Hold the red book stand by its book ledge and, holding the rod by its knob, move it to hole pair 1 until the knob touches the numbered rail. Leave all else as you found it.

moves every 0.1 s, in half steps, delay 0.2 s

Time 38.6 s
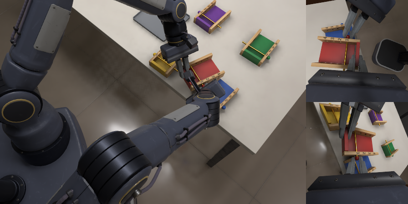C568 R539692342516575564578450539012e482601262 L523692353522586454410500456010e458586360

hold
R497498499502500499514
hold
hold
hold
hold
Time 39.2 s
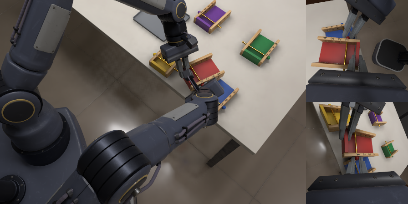C568 R539692343517575564578450538012e482601263 L523692353522586454410500456010e458586360

hold
R498492490500500500503
R497480477
R496466460500500500503 L504496505499498498500
R493456444 L513496520499492498500
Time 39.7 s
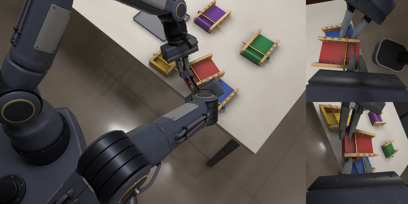C568 R539692342516575564578450538029e482601262 L523692353522586454410500456010e458586360

R492450431 L528496540502482499500
R491446423 L540496557502474499500
R488448422500500500505 L549496568499470498500
R489452429e482450453 L552498576499468498500
R490460441498500501503e483462466 L549512568502470499500
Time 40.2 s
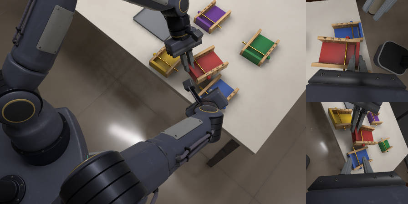C568 R537681328517575564578450538032e481587250 L529691361528586457416500446010e459589361

R493472459e490476476 L534538549502478499500
R497484473e496488485 L521554528501486497500
Re498498496 L509556511
L501542502
L497524499
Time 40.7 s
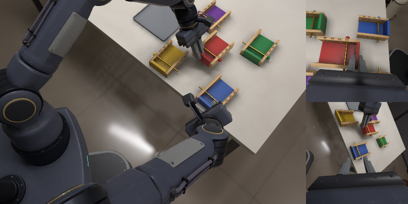C568 R536672314517575564578450538040e478577240 L540699376537586464430500429010e465600364

L498510496500500500500
hold
hold
hold
L497498497500500500519
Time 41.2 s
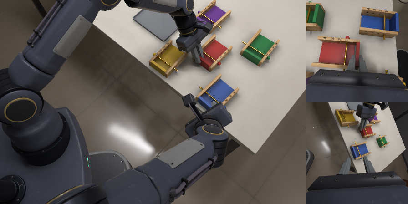C568 R536672314517575564578450539040e478577240 L540706377537586464431500428010e467605366

hold
hold
L499498498
hold
hold
L497494499
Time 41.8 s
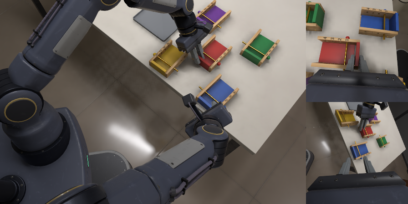C568 R536672314516575564578450539040e478577240 L540706377537586464430500428022e467605366

L497480499
L496460500
L491438504
L485422511500500500507
L477420518
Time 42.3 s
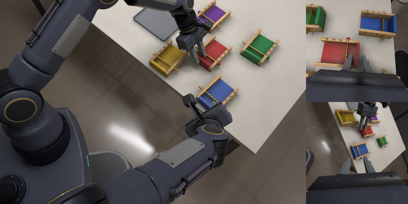C568 R536672314516575564578450539040e478577240 L540702377537586464431500428029e466602365

L475428522500500500512
L477446518
L485466511
L492482506
hold
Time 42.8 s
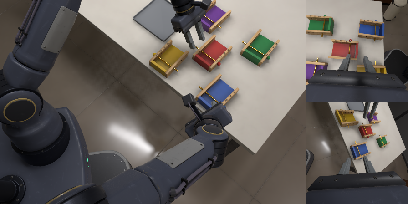C568 R536672314516575564578450539040e478577240 L535684381537586464431500428041e459592364

hold
hold
hold
hold
hold
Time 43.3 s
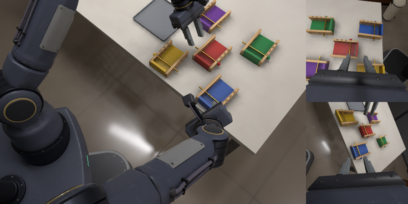C568 R536672314516575564578450539040e478577240 L534682382537586464431500428041e458591364

hold
hold
hold
hold
hold
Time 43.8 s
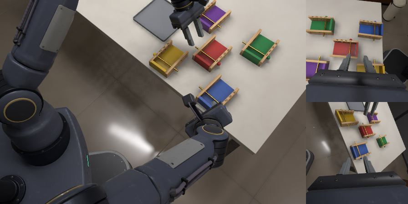C568 R536672314516575564578450539040e478577240 L534682382537586464431500428041e458591364

done
